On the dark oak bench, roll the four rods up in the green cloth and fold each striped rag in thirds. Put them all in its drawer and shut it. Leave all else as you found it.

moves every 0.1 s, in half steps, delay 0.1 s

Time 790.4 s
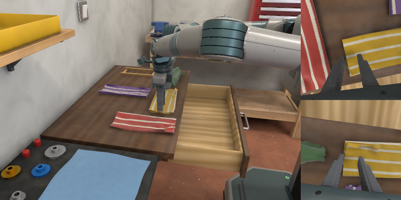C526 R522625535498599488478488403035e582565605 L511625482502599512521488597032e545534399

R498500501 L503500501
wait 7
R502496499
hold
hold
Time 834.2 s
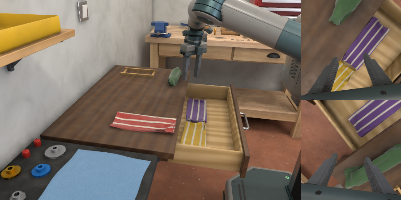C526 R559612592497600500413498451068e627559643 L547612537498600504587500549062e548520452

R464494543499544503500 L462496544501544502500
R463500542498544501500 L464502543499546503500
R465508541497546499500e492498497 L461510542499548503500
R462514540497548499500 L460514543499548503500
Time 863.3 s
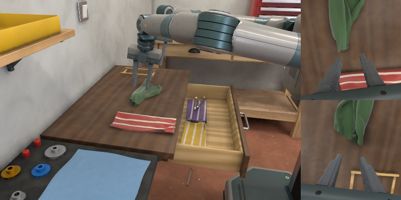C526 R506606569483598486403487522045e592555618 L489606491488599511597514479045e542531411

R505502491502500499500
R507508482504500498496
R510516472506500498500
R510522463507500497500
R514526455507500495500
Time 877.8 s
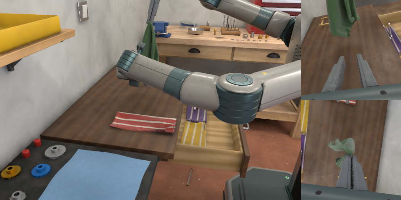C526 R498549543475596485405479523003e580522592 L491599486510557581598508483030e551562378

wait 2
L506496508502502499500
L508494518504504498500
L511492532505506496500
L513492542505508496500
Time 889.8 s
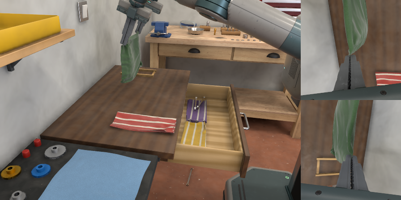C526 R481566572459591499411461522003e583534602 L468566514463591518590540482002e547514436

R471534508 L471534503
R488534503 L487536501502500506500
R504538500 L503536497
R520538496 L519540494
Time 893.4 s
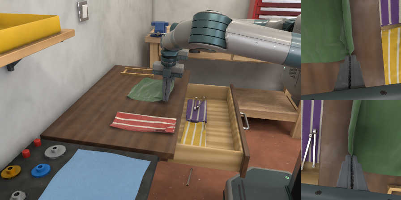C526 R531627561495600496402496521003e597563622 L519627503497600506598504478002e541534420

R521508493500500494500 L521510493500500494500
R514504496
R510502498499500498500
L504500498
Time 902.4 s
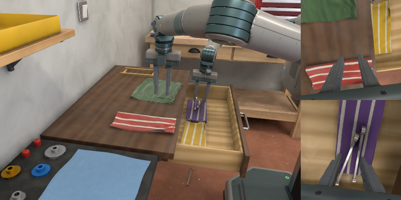C526 R569657559493600502403493521045e613579632 L511606476499600500598501479034e547523400

R500512500499500498500
L502498499
hold
hold
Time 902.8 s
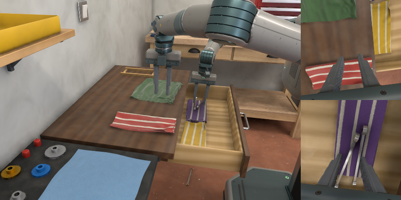C526 R569659559494600501402494521045e613580632 L512606476499600500598501479034e547523400

R502504499499500498496
R502504499
R502506499501500497496
R500506500
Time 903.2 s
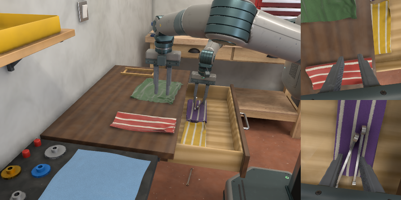C526 R569659559494600501403494522037e613580632 L511606476499600500598501479034e547523400

R498506501502500499496
R496506502
R496506502499500498496
R496506502
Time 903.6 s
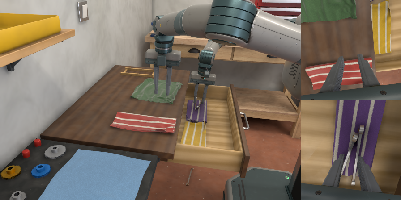C526 R568659560494600502403494522030e613580632 L512606476499600500598501479034e547523400

R496506502499500498495
R496508502
R496508502502500499496
R498508501
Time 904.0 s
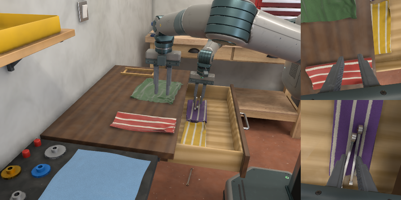C526 R567659560494600501403494522025e613580632 L512606476499600500598501479034e547523400

R498508501501500497496
hold
R500508500501500497492
hold
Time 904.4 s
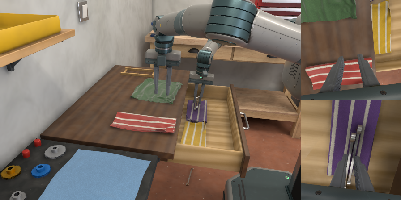C526 R566659560494600501403494522012e612580632 L512606476499600500598501479034e547523400

hold
L500498500
R502508499500498500489
hold
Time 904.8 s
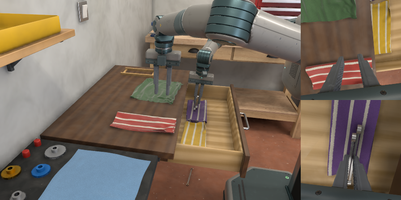C526 R566659560494600501403494522008e612580631 L511606476499600500598501479034e547523400

hold
R504508500501500497500
hold
hold
hold
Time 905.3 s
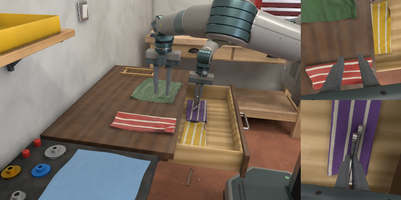C526 R566659560494600501402494521007e612580632 L511606476499600500598501479034e547523400

hold
R504504498
R503498497
R502490495
R501482493
R501474491
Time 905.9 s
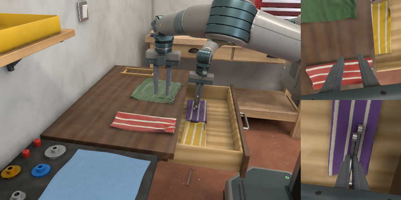C526 R566659560495600502402495521007e612580631 L511606476499600500598501479034e547523400

R500468494
R500468494
R500470494
R500476494
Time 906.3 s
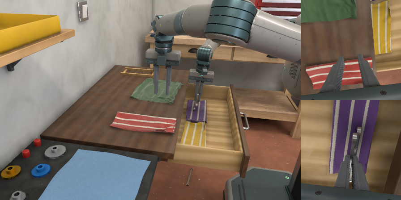C526 R566654559495600502402495521007e610577631 L511606476499600500598501479034e547523400

R500480494
R502486495
hold
R502496499
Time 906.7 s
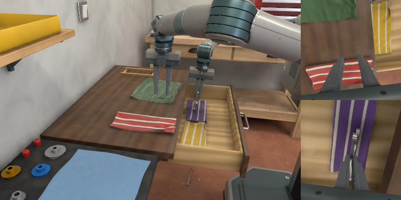C526 R565651558495600502402495521007e610576631 L511606476499600500598501479034e547523400

hold
hold
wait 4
R500476496501500502500e494482500
R500450489
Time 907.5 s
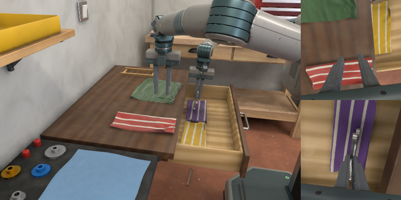C526 R566651558495600502402495521007e610575631 L511606476499600500598501479034e547523400

R499416483502500504500
R501392476
R501380471502500504500
R499382468500500504500
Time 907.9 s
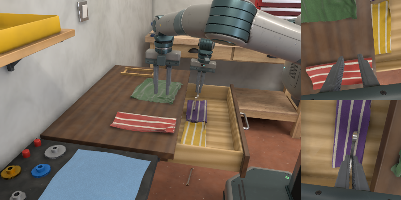C526 R565638555493600502403493521007e607570630 L511606476499600500598501479034e547523400

R499398468500500506500
R498420468502500506500e470450480
R489448470503500507500
R481470469503500507500
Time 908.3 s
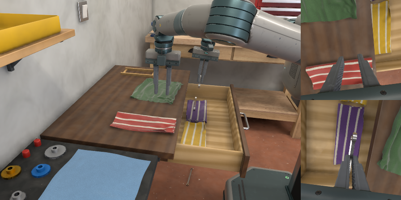C526 R564621549489599503403489521007e601559626 L511606476499600500598501479034e547523400

R466484471503500512500
R453490472502500514500
R437492474503502518500
R426492475503502523500
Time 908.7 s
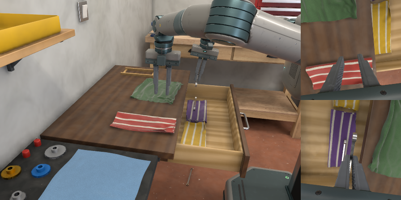C526 R559619545484599504404483521007e597557623 L511606476499600500598501479034e547523400

R416492475504502524500
R409494475505502526500
R404494478505502526500
R403494480505504528500
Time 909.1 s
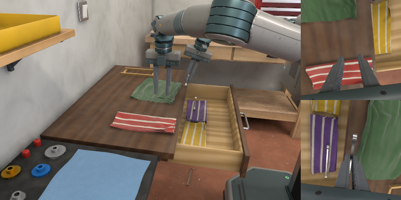C526 R542618541469595507408468522007e590558616 L511606476499600500598501479034e547523400

R402494483505504528500
R405494486506502530500e473504468
R410496488503502529500 Le498502505
R417494489503502529500
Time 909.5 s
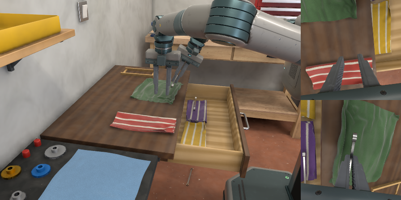C526 R526618538455589511414454523007e586559610 L511606476499600500598501479034e548523400

R428494493505502526500
R441498494504502524500
R451504497504502524500
R461510499503500523500
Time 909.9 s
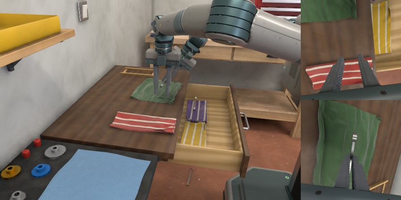C526 R516618537445582513421443523007e584559608 L511606476499600500598501479034e547522400

R466518501503500523500
R470526502503500523500
R475534502503502523500
R477534501504502520500
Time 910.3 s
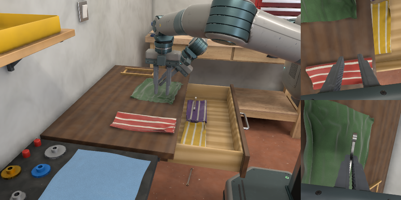C526 R509622537434573515430432522007e584566606 L511606476499600500598501479034e547522400

R481532501503500516500
R485526500504500514500
hold
R497506499
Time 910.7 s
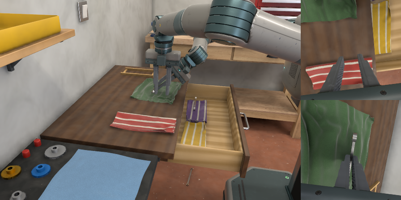C526 R506627537428567517436426521007e583571605 L511606476499600500598501479034e547522400

R500502500
hold
hold
hold
R503502501
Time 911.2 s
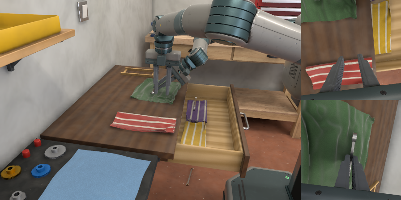C526 R506627537428567517436426520007e583571605 L511606476499600500598501479034e547523400

R504504500
hold
R504506498498500501510
R502504499496500500503
R502506499497500499503
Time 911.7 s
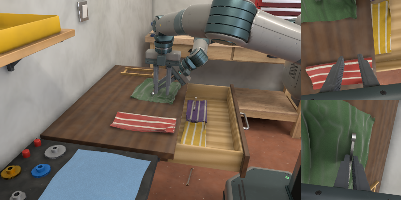C526 R506627537427566517437425520015e584571605 L511606476499600500598501479034e547522400

R500502500
R502502499
R504498498
R506496500498500496500
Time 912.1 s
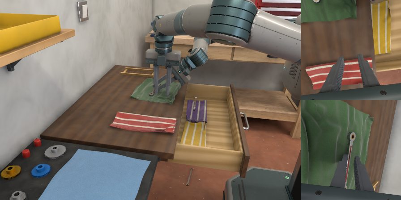C526 R506627538427566517437425520017e584571605 L511606476499600500598501479034e547523400

R512494497
R518490497498500494500
R522486495498500494500
R526482495498500494500
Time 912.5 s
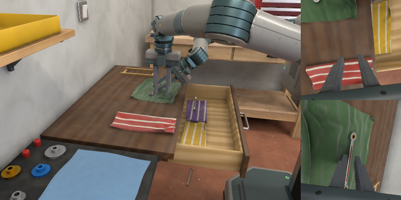C526 R507626537428568516435427521018e584570606 L511606476499600500598501479034e547523400

R528482495499500492500
R530480494498500490500
R534476492498500486500
R537468491496500480506
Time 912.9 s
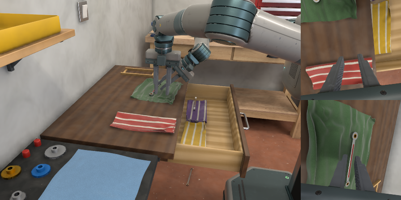C526 R512624536432572515432430522018e584568606 L511606476499600500598501479034e547522400

R542460491494500474500
R544456490494500470500
R544458490494500470500
R537462491494500474500
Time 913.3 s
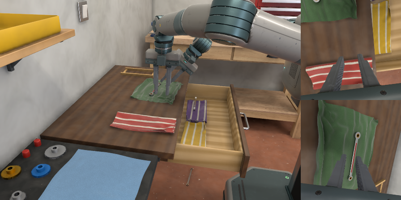C526 R518618535443581513423441524024e583561607 L511606476499600500598501479034e547522400

R526476494497500482500
R514486496
hold
hold
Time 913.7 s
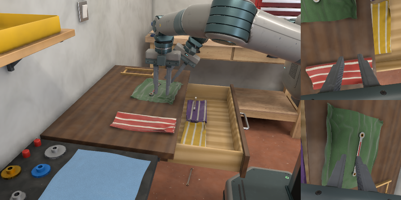C526 R522614534451586511417449525024e583558606 L511606476499600500598501479034e547523400

hold
R518500507498500496500
R536500518499500492500
R559500527498498486500
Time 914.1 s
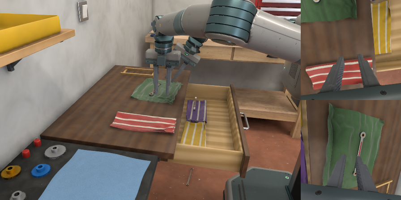C526 R523614534452587511417451525024e583558606 L511606476499600500598501479034e547522400

R576500535497496482500
R591502542496496476500
R601502549495496474500
R606502551497496471500
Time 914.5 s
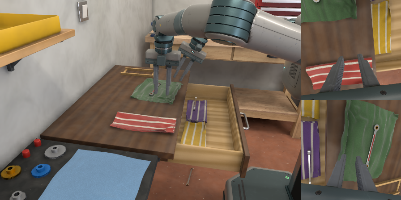C526 R536614540461592508411460524024e588558613 L511606476499600500598501479034e547522400

R606504551497494471500e554492556
R601504549497496471500
R592504544495496474500
R575506538496496476500
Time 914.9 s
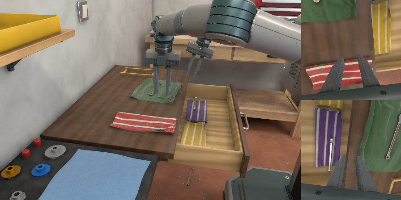C526 R554615549478597505405477522024e599556625 L511606476499600500598501479034e547523400

R559508532496498480500
R541520524497498484500
R527534519497500488500
R517558515498500490500
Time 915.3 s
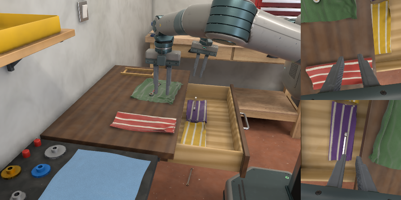C526 R562617554486599503403486521024e604557629 L511606476499600500598501479034e547523400

R513580514499500492500
R512598512499500492500
R511608511500500494500e512558502
R510612509e514558503
